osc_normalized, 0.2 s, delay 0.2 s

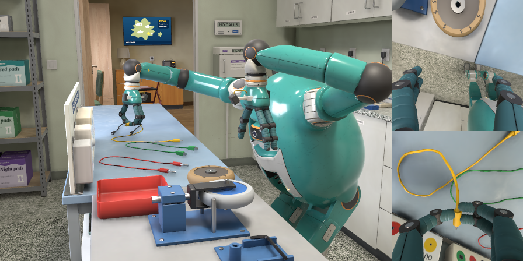R 519 -398 938, 8 4 -100, -48 88 0, 5, tips 0 -12 129, 12 9 130, -12 10 131. L 362 278 1004, 0 0 -100, 0 -100 0, 126, tips 0 75 145, 12 -74 147, -12 -74 147. Base. Camera 979 1224 1260, -41 -89 -20, -91 42 -1

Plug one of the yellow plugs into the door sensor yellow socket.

[0.172, 0.002, -0.047, 0.000, -0.009, -0.319, 1.00, 0.000, 0.000, 0.000, 0.000, 0.000, 0.000, 0.000, 0.000, 0.000, 0.000, 0.000, 0.000, 0.000, 0.000, 0.000, -1.00, 0.000, 0.000, 0.000, 0.000, 0.000, 0.000, 0.000, 0.000, 0.000, 0.000, 0.000, 0.000]
